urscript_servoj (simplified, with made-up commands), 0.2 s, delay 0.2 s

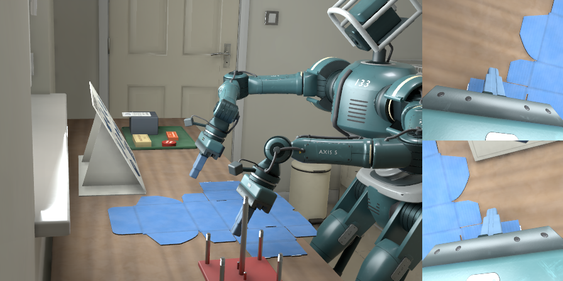R joints 85 30 -94 95 -119 77 -104, 558 -113 852, 42 -5 -90, -11 -99 1, 0. L joints 78 53 -83 85 71 -65 29, 601 315 852, 42 -4 -91, -10 -100 0, 0. Torso joints 322. Base. Camera 1116 1450 1376, -35 -90 -25, -94 35 4
right: servoj([1.4903, 0.5163, -1.6437, 1.6514, -2.0800, 1.3460, -1.8208])
right: rq_move(255)
left: servoj([1.3610, 0.9208, -1.4400, 1.4827, 1.2375, -1.1408, 0.5114])
left: rq_move(255)
set_torso([0.322])
set_base([0.000, 0.000, 0.0000])

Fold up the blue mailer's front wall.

right: servoj([1.4605, 0.5197, -1.6609, 1.6601, -2.1139, 1.3278, -1.7912])
left: servoj([1.3269, 0.9172, -1.4471, 1.4885, 1.2108, -1.1047, 0.5280])
